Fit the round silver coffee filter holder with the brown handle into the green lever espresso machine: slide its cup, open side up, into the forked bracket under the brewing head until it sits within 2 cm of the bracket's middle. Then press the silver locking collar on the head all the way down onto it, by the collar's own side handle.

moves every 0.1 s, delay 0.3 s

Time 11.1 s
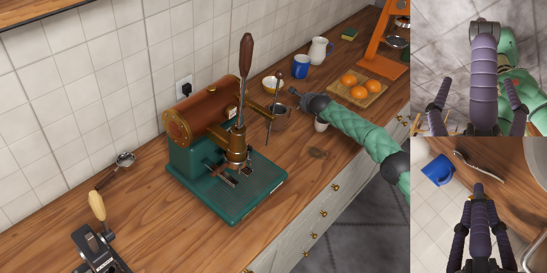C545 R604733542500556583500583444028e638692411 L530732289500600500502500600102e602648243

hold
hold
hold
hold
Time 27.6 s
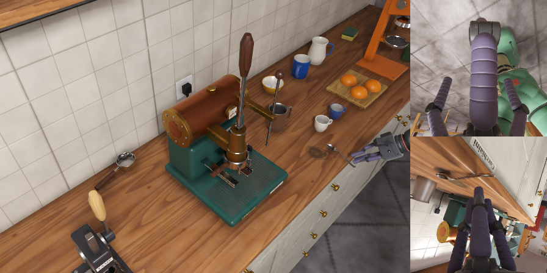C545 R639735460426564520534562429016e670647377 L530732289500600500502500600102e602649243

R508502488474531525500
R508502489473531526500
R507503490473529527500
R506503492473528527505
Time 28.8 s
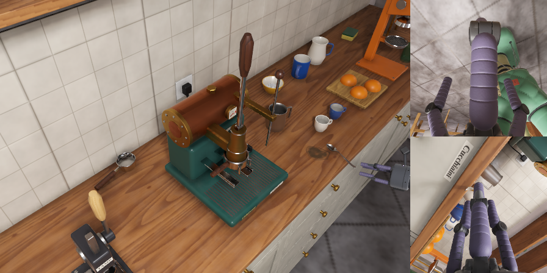C545 R645740452422525558438456436028e673649376 L530732289500600500502500600102e602649244

R502506500476517537500
R501506501477516538500
R501506501478514538500
R500506501480513536500
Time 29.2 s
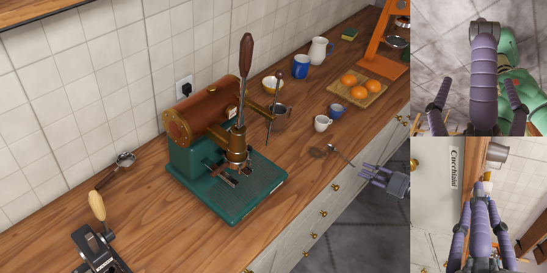C545 R645742452429514569453418467032e674653380 L530732289500600500502500600102e602649243

R501504501485510530500
R500503501489507523500
R501501500494504514500
hold
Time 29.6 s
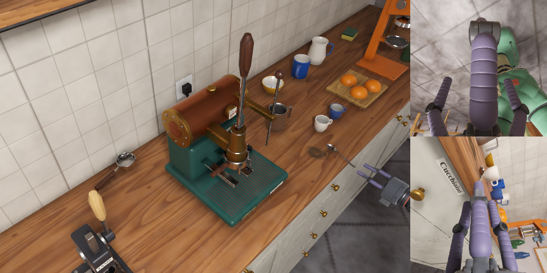C545 R645745453437503577488401494033e674658386 L530732289500600500502500600102e602649243

hold
hold
hold
hold
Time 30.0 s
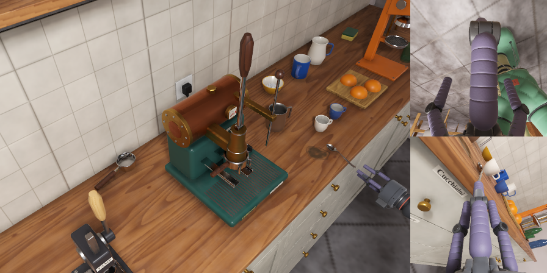C545 R645745453439500579500400500033e674660387 L530732289500600500502500600102e602649243

hold
R501498500
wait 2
R496498505
R492498510
R488498515
R487499517
R488499517
R489498515
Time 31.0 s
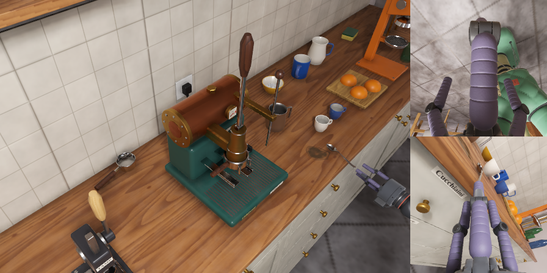C545 R643745455439500579500400500033e673661388 L530732289500600500502500600102e602649243

R493497510
hold
hold
R501499499500500500486
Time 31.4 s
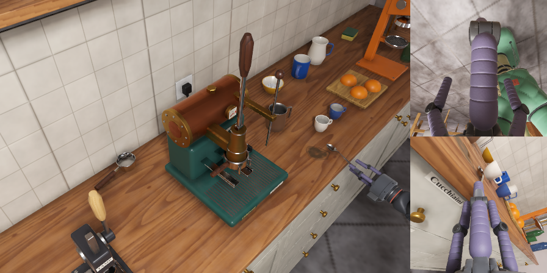C545 R639745461439499579500400500033e671661390 L530732289500600500502500600102e602649243

hold
hold
R501498499
hold
hold
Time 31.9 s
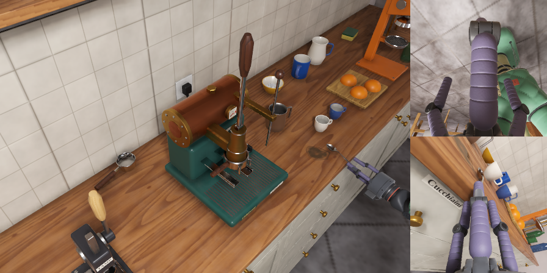C545 R638746462439500579500400500032e671661390 L530732289500600500502500600102e602649243

R501498499500500500482
hold
hold
hold
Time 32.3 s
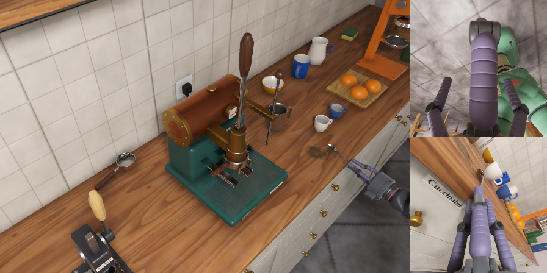C545 R638746462439500579500400500016e671661390 L530732289500600500502500600102e602649243

hold
hold
R501493499
R500485500499500499500
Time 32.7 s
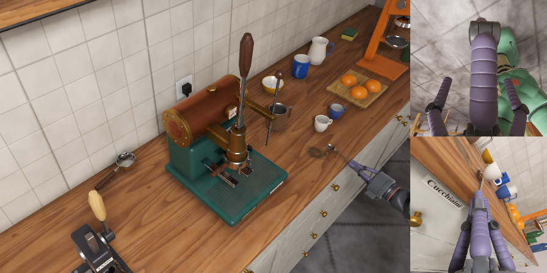C545 R638745462439499579500400499005e671662390 L530732289500600500502500600102e602649243

R498474503499499496500
R495465506500497493500
R491460511500496488500
R488460515500495485500
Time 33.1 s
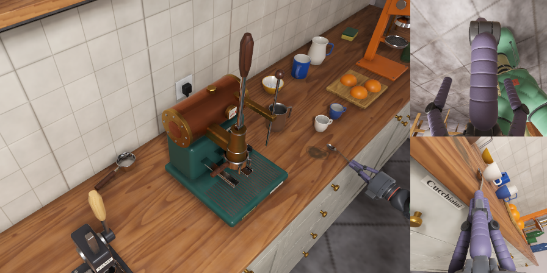C545 R638743462439500579500400500005e670658388 L530732289500600500502500600102e602649243

R488465515500495486500
R491472512501495488500
R495482507
hold
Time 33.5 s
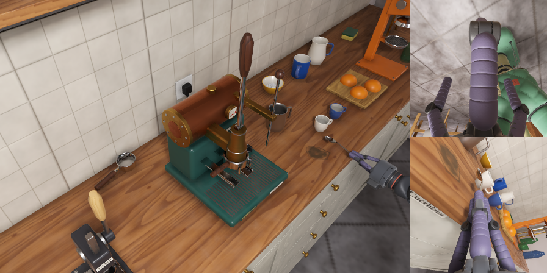C545 R635731466436509576487401500005e669647378 L530732289500600500502500600102e602649243

hold
R501497499500500500500
hold
hold
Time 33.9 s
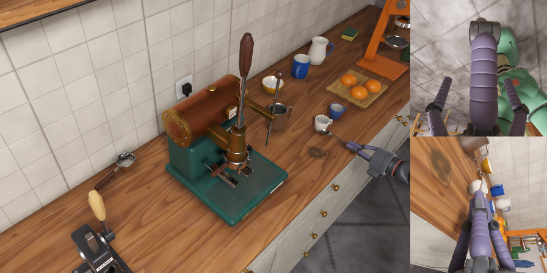C545 R633726469434514574478402499005e668645375 L530732289500600500502500600102e602649243

R500495495502499494500
R498492492505497487500
R495486486509494476500
R494483481512491467500
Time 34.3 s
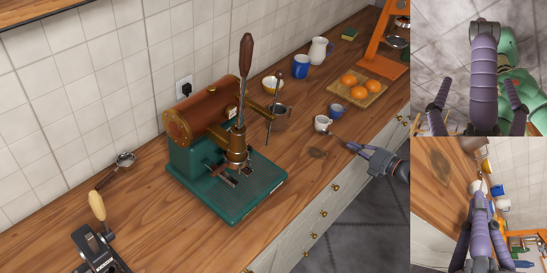C545 R633726469434514574478402499005e668644375 L530732289500600500502500600102e602649243

R492480477515488461500
R491479476516486458500
R490478476516483458500
R489477477516481458500
